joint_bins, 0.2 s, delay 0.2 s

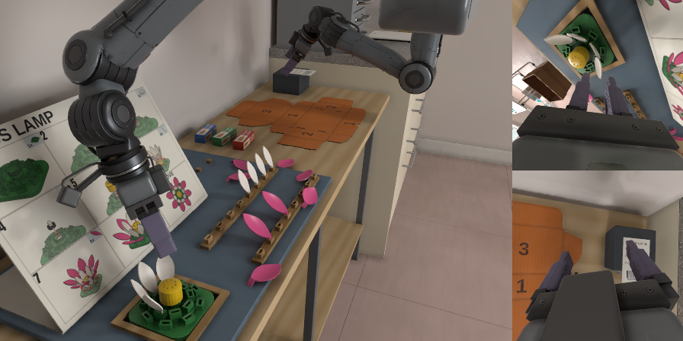R joints -5 3 -1 123 29 -80 -51, 494 -309 133, 60 -11 -79, 27 -90 33, 94. L joints -48 109 -7 72 -59 32 -47, 232 706 103, -31 -9 -95, 74 -64 -18, 28. Torso joints 436. Base. Camera -158 1121 512, 43 -78 -46, -88 -48 0

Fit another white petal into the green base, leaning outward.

128 128 128 128 128 128 128 255 161 118 119 156 115 108 164 65 128 128 128 128
